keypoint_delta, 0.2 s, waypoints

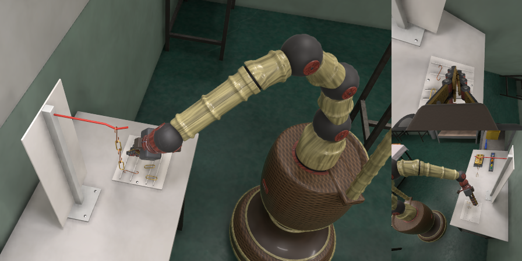R -144 1033 767, -43 80 41, -1 -46 89, 0. Base. Camera 1138, 5 76 64, 100 -6 0

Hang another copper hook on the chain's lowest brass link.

R508496482494489516490489505 B500500500
